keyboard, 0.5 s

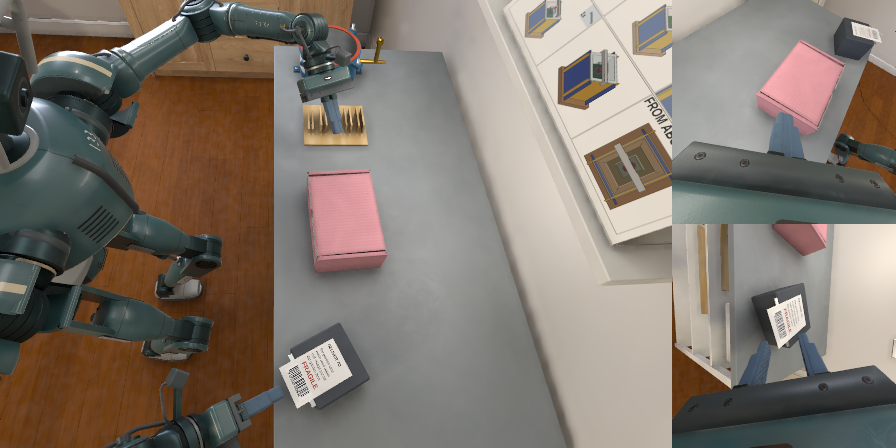R -47 670 18, 70 59 39, 52 -81 28, 40. L 65 627 577, 34 68 -65, -89 0 -46, 0. Base. Camera 795, 9 88 46, 100 -10 0

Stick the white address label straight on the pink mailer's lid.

R> d15 f28 w12 i1 l2
